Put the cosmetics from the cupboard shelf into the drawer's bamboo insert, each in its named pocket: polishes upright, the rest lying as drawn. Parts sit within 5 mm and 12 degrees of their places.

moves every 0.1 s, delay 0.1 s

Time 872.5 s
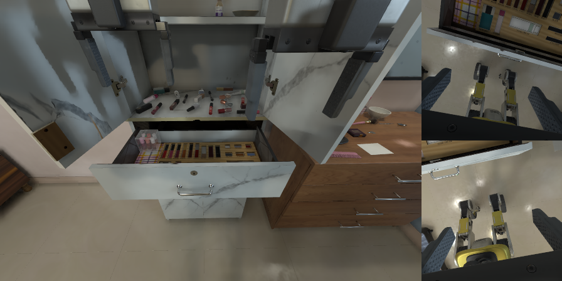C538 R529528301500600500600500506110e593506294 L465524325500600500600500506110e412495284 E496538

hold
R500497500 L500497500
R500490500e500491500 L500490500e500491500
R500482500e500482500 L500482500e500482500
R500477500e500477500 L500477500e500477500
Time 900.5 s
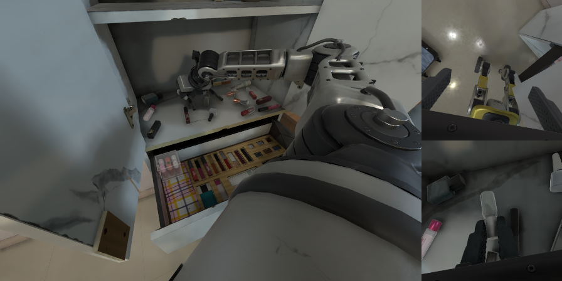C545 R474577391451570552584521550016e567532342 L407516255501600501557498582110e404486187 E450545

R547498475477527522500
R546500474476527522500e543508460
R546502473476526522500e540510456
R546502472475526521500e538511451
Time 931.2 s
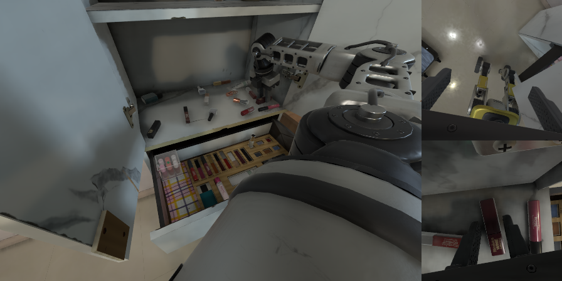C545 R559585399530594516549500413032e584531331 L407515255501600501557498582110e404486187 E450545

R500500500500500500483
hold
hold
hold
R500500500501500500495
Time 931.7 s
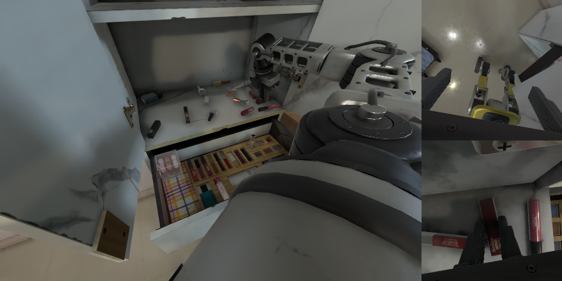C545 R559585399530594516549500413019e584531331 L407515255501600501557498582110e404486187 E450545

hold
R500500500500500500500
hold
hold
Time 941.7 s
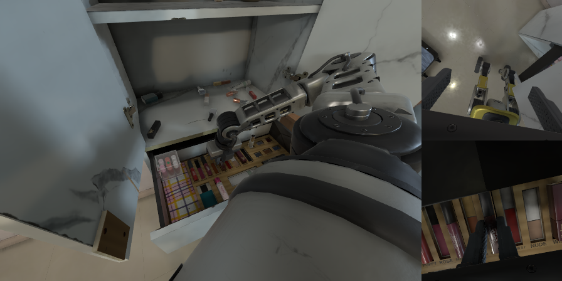C545 R509622342493599516592500539015e577535336 L407516255501600501557498582110e404486187 E450545

hold
hold
hold
hold
R500494500
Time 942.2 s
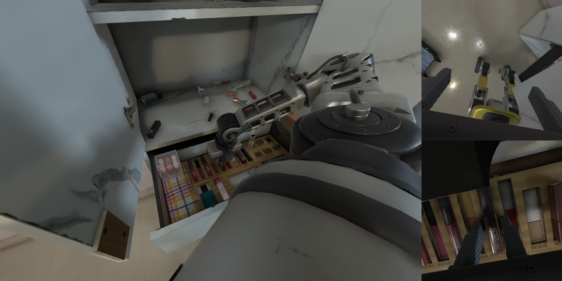C545 R509623342493598517592500539027e577536336 L407516255501600501557498582110e404486187 E450545

R500486500
R500475500501503499500
R500465500503506498503
R499453503506512496500
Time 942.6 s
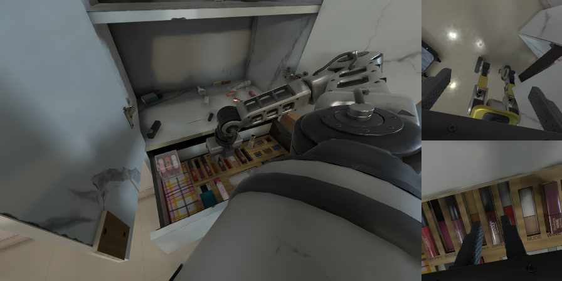C545 R509617342494598517593499538027e579535335 L407516255501600501557498582110e403486187 E450545

R498445506508516494500
R497442510512519494500
R495445517517520495500
R492457526522519499500
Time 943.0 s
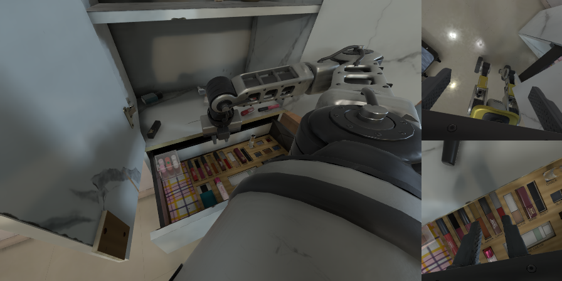C545 R508592345507594532599488512030e576533337 L407516255501600501557498582110e404486187 E450545

R489469535525518502500
R486482542525517505500
R485491543523515506500e476500512
R489498534517511505500
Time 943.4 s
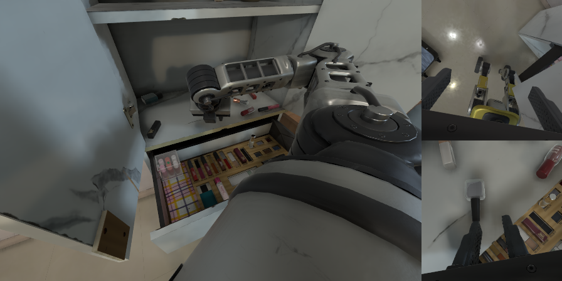C545 R503580361516579559598493482030e566534343 L407516255501600501557498582110e404486187 E450545

R492500523511507503500
R496501511
hold
R500500500
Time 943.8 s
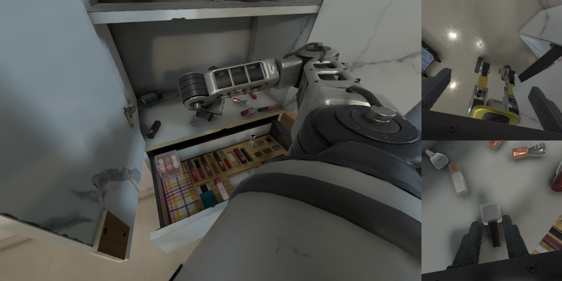C545 R500580369519571568596500473030e560534345 L407516255501600501557498582110e404486187 E450545

hold
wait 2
R500507500
R500512500
R499513501
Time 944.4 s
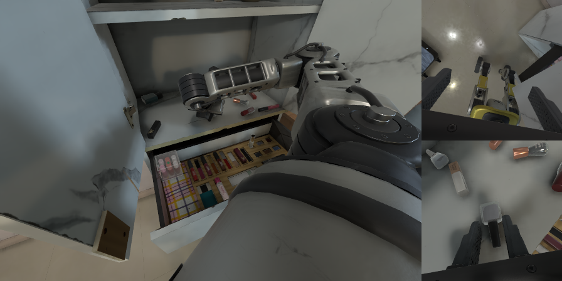C545 R500580369519571568596500473030e560534345 L407516255501600501557498582110e404486187 E450545

R500510501
R500506500
hold
hold
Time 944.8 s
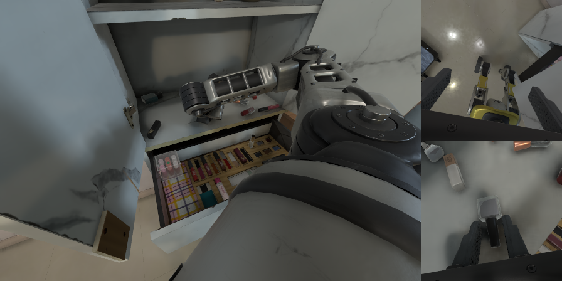C545 R500585369519571568596500473030e560535345 L407516255501600501557498582110e404486187 E450545

R500500500500500500479
hold
hold
hold
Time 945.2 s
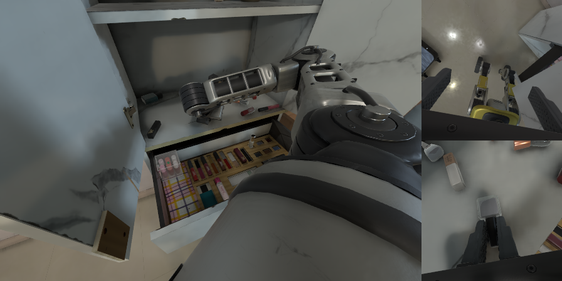C545 R500585369519571568596500473015e560535345 L407516255501600501557498582110e404486187 E450545

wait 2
R500492500
R501485500500501501500
R507482498500505507500
R515482496500512514500
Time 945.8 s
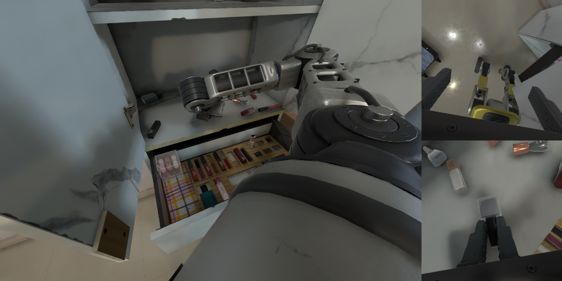C545 R500581369519571568596502472015e560534345 L407516255501600501557498582110e404486187 E450545

R525486494499520522500
R534491493497528528500
R541493492496532531500
R545495492496534530500
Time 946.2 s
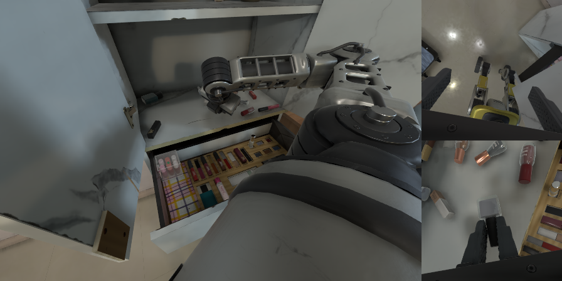C545 R512576366514579560575531442015e574533338 L407516255501600501557498582110e404486187 E450545

R549498492496536528500e549503450
R550503493496536527500e545509443 Le500502501
R550512495498536527500e538513438
R548521498501536526500e532513436
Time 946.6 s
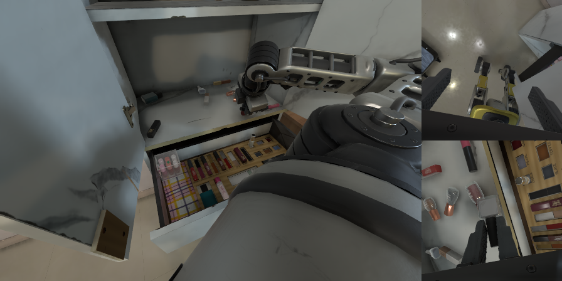C545 R533576363507586550518548414015e596533316 L407515256501600501557498582110e404486187 E450545

R542531500505535526500e521516439
R534537501509535525500e514519445
R523541503512535525500e506522458
R513543506513534525500e502516476
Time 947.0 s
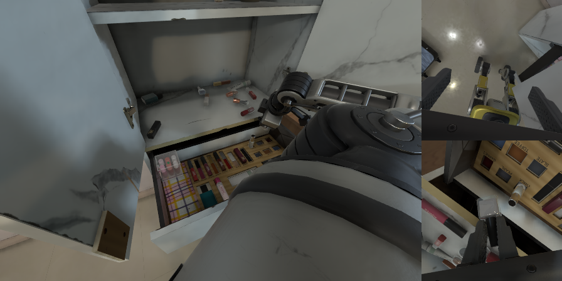C545 R550590364502583556454550427015e606541291 L407516255501600501557498582110e403486187 E450545

R507541509509531529500e501506487
R506537511504526533500e501499492
R507529511499517534500e501499489
R508521511498508530500
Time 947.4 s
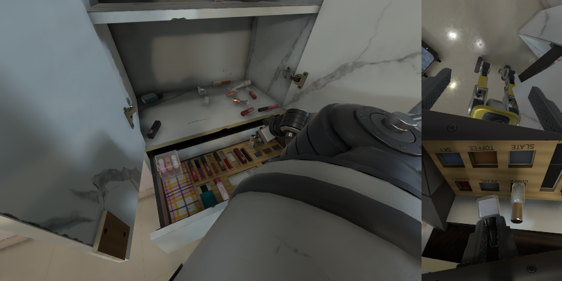C545 R554607367492576564411524461015e606545283 L407516255501600501557498582110e403486187 E450545

R507512508500501520500
R505505505503497510500
R503501502503497504500
hold
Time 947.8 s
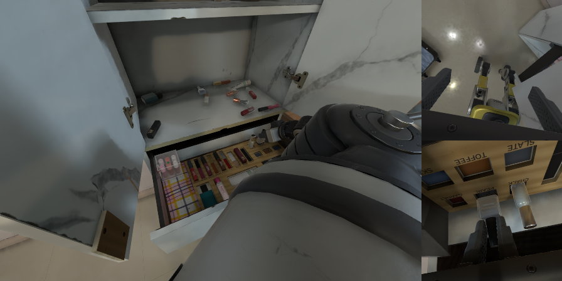C545 R556612370473571565408500462015e607543279 L407515255501600501557498582110e403486187 E450545

hold
R500500500
hold
R500502500
R500505500
R500506500
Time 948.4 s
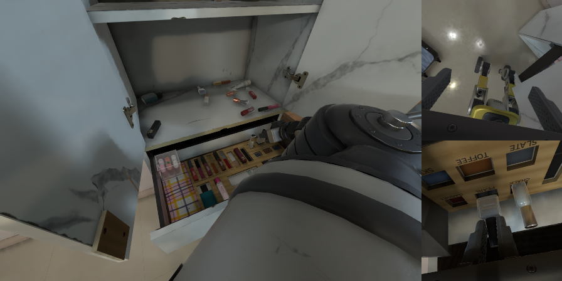C545 R556612370473571565408500461015e607543279 L407515255501600501557498582110e403486187 E450545

R499505500
R500505500
R501504500
R500501500500500500514
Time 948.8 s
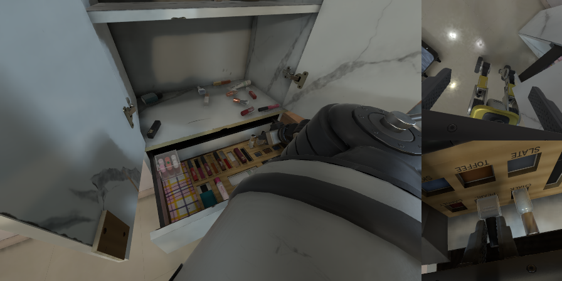C545 R556614370473571565408500461015e607545279 L407515255501600501557498582110e403486187 E450545

R500500500500500500511
hold
R500500500
hold
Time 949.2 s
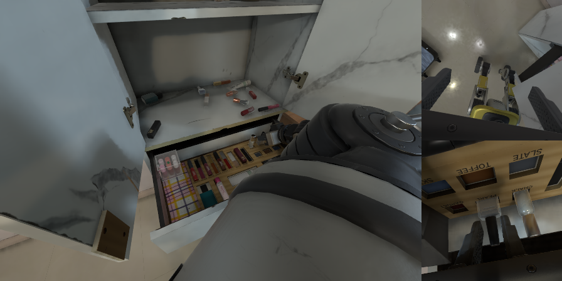C545 R556615370473571565408500461026e607545279 L407515255501600501557498582110e403486187 E450545

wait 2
R502489496
R503478492
R499471491495501498500
R493468493490502496508
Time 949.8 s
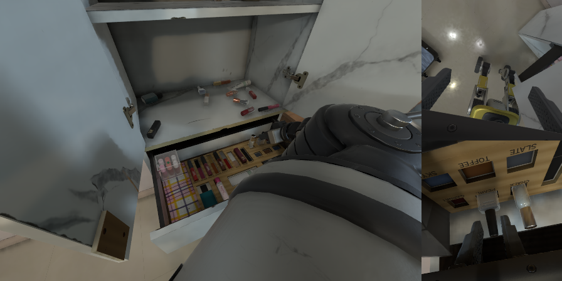C545 R557610369473571565408500462026e607541277 L407515255501600501557498582110e403486187 E450545

R483464494485504494500
R474461494482506493500
R467459495485509496500
R464460498489511499500
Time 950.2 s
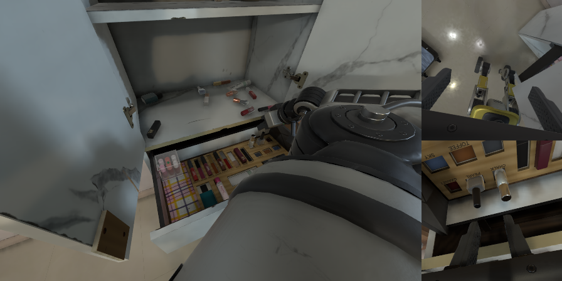C545 R551595366482584551406500467034e607527287 L407515255501600501557498582110e403486187 E450545

R462468510488511501500
R459478521485509501500
R458487529482508501500
R458492532480506500500
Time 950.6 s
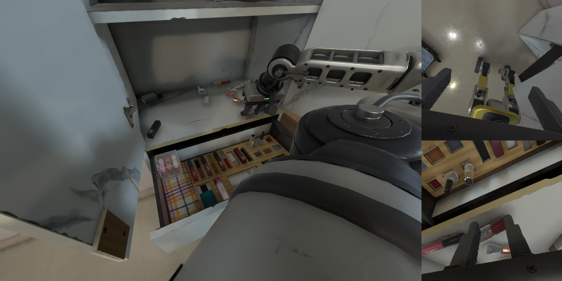C545 R534581369489593536402496482034e600527309 L407515255501600501557498582110e403486187 E450545

R458497533480506498500
R458500533481506497500
R458503532483506496500
R459503532484506496500e432507538
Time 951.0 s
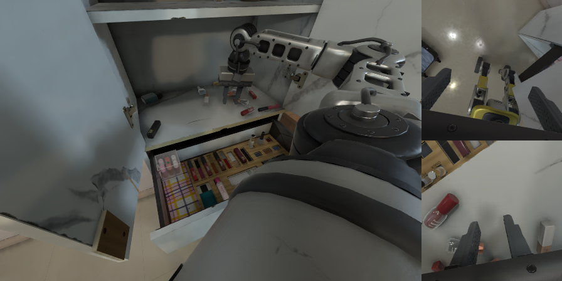C545 R516579383493600507400494493034e577532336 L407515255501600501557498582110e403486187 E450545

R463503530487505497500
R467503527491505497500
R475504521494504497500
R483503516497503498500
